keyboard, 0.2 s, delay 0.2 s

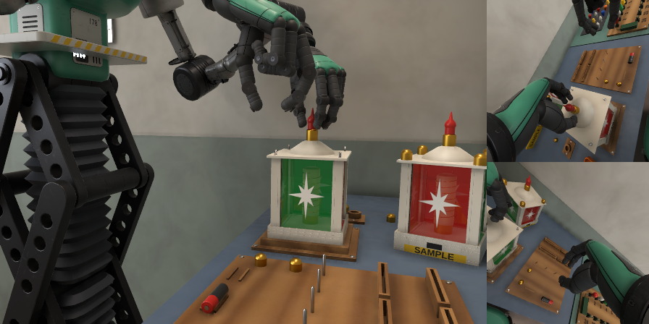R 36 -14 484, 1 100 0, 95 -1 -32, 25, tips 15 26 124, 24 67 125, 6 67 125, -10 41 66, -22 40 59. L 118 14 680, 0 100 0, -52 0 86, 34, tips 15 -22 124, 24 -72 125, 7 -71 126, -10 -41 66, -22 -40 59. Base. Camera 1028, 0 13 99, 100 0 0

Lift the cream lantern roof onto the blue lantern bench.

R> x1 L> f5 s1 x3 thumb 0 -2 1 index -1 3 0 middle 0 4 0
